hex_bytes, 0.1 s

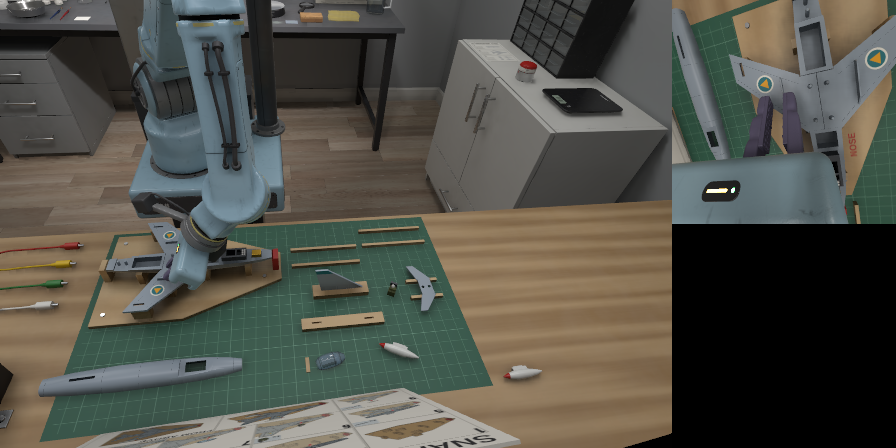R -239 509 408, -63 78 -7, -11 0 99, 13. Base. Camera 583, 4 70 72, 100 -6 0

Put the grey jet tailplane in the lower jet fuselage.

7487FD73077F7998CDD1C800800800
